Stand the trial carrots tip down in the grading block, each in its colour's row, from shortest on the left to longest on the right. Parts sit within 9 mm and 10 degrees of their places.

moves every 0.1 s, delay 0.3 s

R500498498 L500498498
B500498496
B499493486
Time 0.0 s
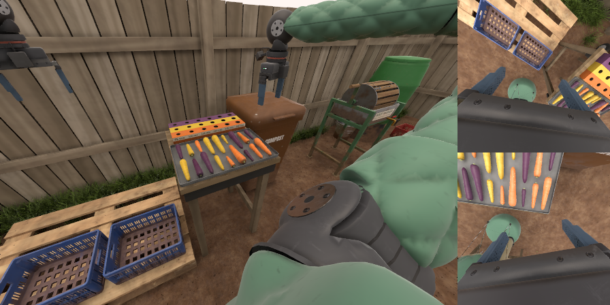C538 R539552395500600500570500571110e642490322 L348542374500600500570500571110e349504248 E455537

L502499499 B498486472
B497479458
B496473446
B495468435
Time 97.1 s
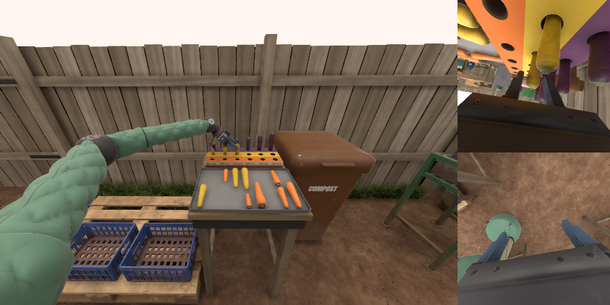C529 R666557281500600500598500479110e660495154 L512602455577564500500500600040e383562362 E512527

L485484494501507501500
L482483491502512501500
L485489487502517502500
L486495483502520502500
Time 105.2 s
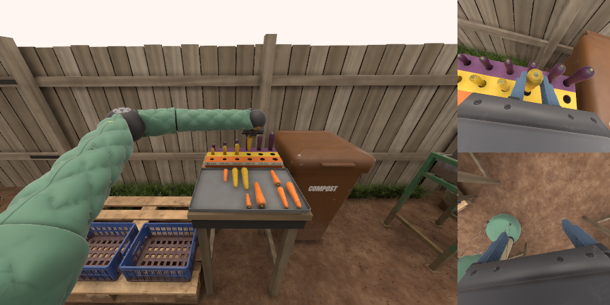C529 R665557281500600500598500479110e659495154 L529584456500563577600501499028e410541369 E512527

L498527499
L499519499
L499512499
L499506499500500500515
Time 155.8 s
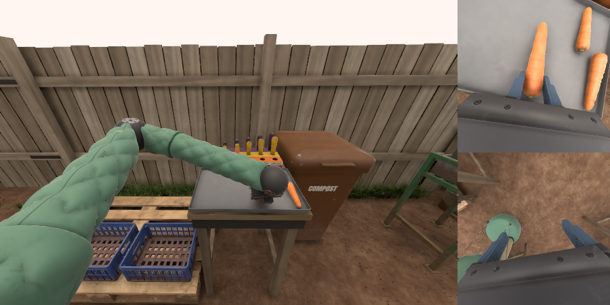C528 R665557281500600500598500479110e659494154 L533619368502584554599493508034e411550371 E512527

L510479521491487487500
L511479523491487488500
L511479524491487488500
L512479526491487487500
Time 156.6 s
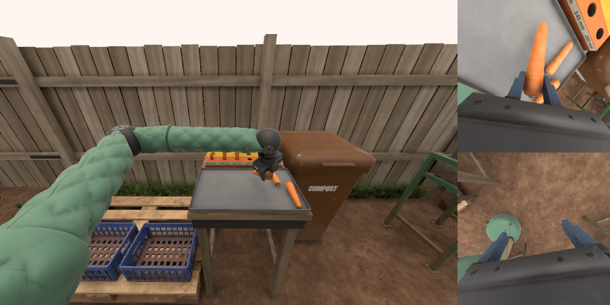C529 R665557281500600500598500479110e659494154 L541604385518593532581468548034e405556370 E512527

L514482531490486487500
L514478531491487487500
L514481531491487487500
L514482532491487488500
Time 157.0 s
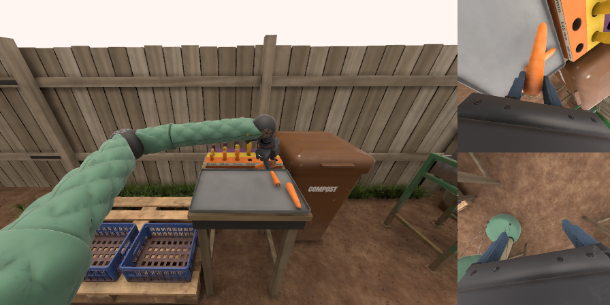C528 R665558281500600500598500479110e659495154 L547597397529593524564463567034e406559370 E512527

L514482531491487488500
L513483530491486487500
L513484529491486487500
L513485528491487487500
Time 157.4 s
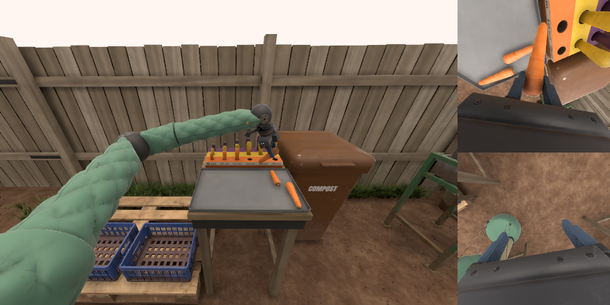C529 R665557281500600500598500479110e659495154 L554589411541589517543464583034e410563371 E512527

L512486527491487487500
L511488525491486487500
L510488523491486487500
L509490520491487488500
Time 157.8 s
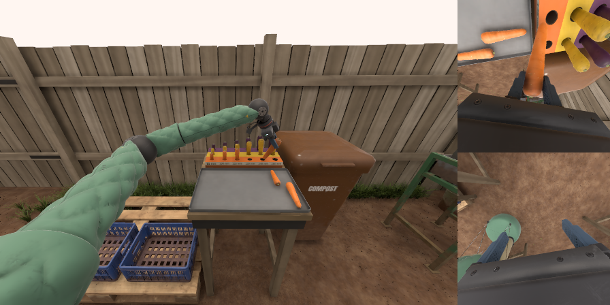C529 R665557281500600500598500479110e659495154 L560583423554583515521470593034e415566372 E512527

L508492518491487488500
L507494516490486487500
L505495513491487487500
L503498510493489489500
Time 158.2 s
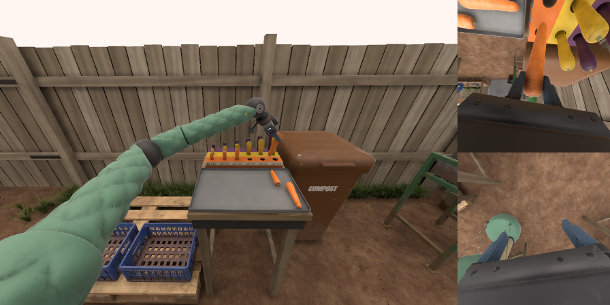C529 R665557281500600500598500479110e659495154 L564579433565575515498482598034e418571372 E512527

L502501506495492493500
L501500502497496496500
hold
hold
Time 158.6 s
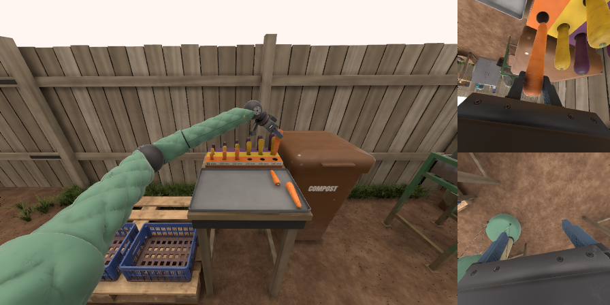C529 R665557281500600500598500479110e659495154 L567578439573565519478497598034e419576371 E512527

hold
hold
hold
L498498499
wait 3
L499507499
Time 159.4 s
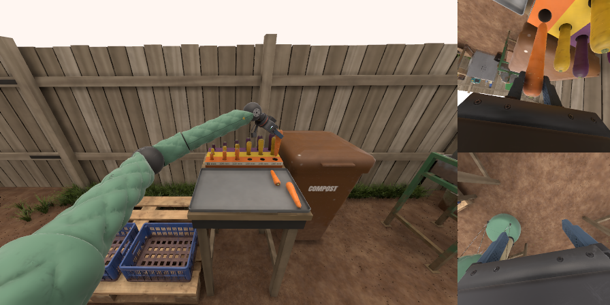C529 R665557281500600500598500479110e659495154 L567579439575563519475500597034e419577371 E512527

L499517499
L499526499
L498527500e501514498
L498525499
L498518499
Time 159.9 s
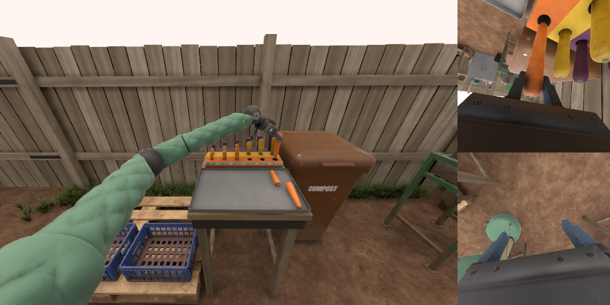C529 R665557281500600500598500479110e659495154 L567584439575563519475500597034e418579371 E512527

L499511498
L499505499500500500515
hold
hold
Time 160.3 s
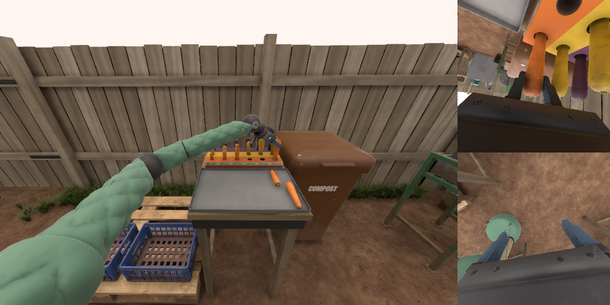C529 R665557281500600500598500479110e659495154 L567594439575563519475500597034e417584370 E512527

hold
hold
hold
L495495498497497502500
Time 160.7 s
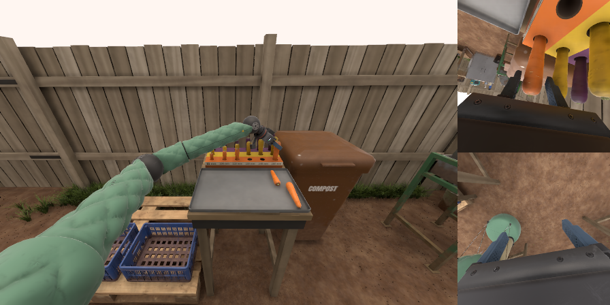C529 R665557281500600500598500479110e659495154 L567595439575563519475500597049e417585370 E512527

L492491497494493504500
L490489496491490507500
L490491494489488509500
L491494492488488510500
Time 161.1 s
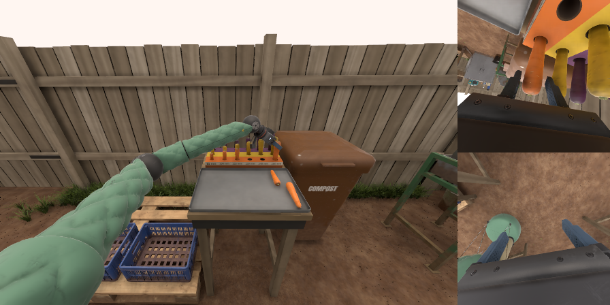C529 R665557281500600500598500479110e659495154 L566594439573565520472502596049e417584370 E512527

L492495491488488509500
L493497488488487510500
L494498486488487510500
L496500483488487510500
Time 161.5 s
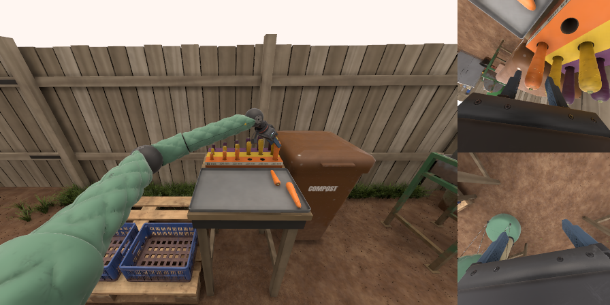C529 R665557281500600500598500479110e659495154 L563591437561577520456512589049e418576371 E512527

L497503481488487510500
L499505478488487510500
L500506476488487509495
L501509472488487509500
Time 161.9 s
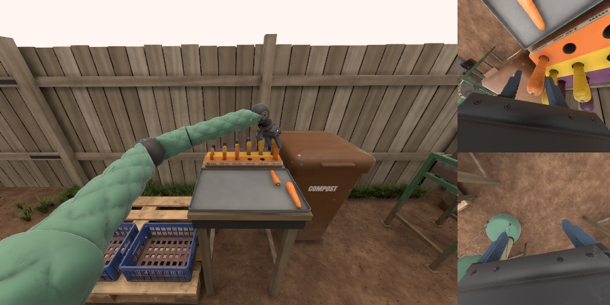C529 R665557281500600500598500479110e659495154 L561592431547587516438519576049e421569372 E512527

L502509470488487510500
L504511468487487510496
L505513468487487510500
L506515466487487510500
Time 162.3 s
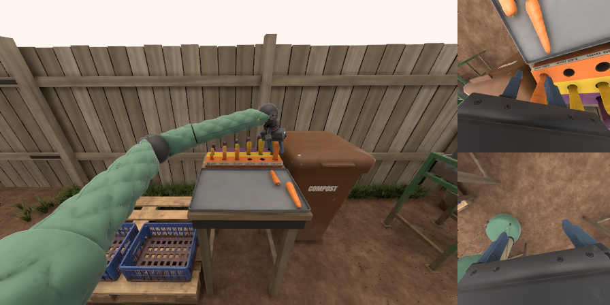C529 R665557281500600500598500479110e659495154 L562595421533594508423522560044e426565373 E512527

L507515466488487510500
L507514467488488509500
L508515466488487509500
L507514467487487509500
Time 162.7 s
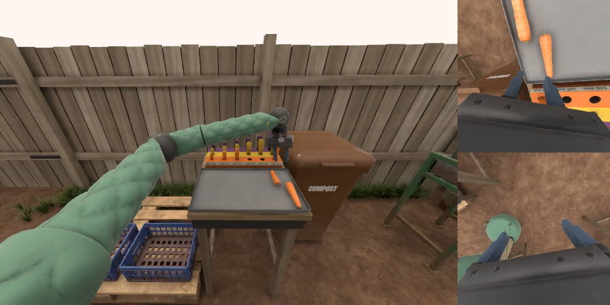C529 R665557281500600500598500479110e659495154 L564601408518598495410519540042e433565374 E512527

L507513469488487510500
L506512473487487510500
L506510476488488509500
L503507482490490507500
